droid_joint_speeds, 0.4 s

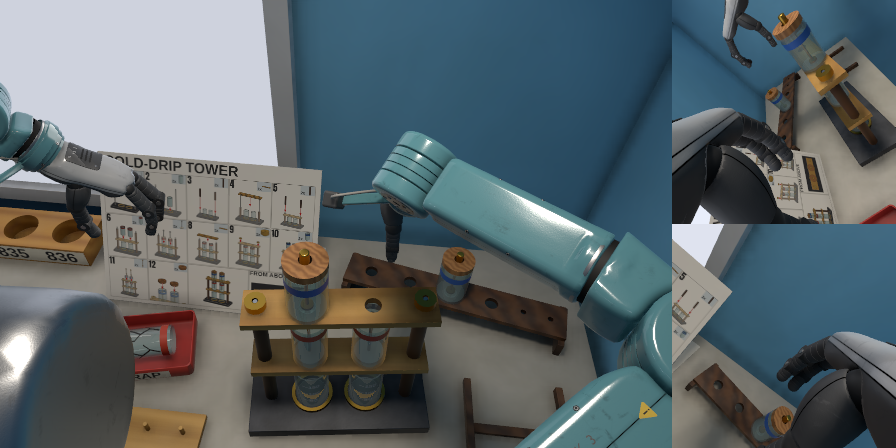R joints 124 54 -108 112 73 -71 66, 527 -247 342, 0 0 -100, 100 -8 0, 73, tips 15 3 125, 24 91 126, 6 91 125. L joints 98 47 -74 102 105 -71 -16, 473 130 352, 0 0 -100, -31 95 0, 60, tips 15 -9 124, 24 -84 125, 7 -85 125. Torso joints 332. Base. Camera 15 -220 894, 68 8 -73, 12 -99 1

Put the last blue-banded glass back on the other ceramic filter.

[-0.38, 0.05, -0.11, -0.51, -0.15, 0.51, -0.41, 0.22, 0.000, -0.003, 0.000, 0.000, 0.000, 0.000, 0.000, 0.000, 0.000, 0.00, 0.00, 0.00, 0.00, 0.00, 0.00, 0.00, 0.37, 0.000, 0.000, 0.000, 0.000, 0.000, 0.000, 0.000, 0.000, 0.000, 0.000, 0.000, 0.000, 0.000]
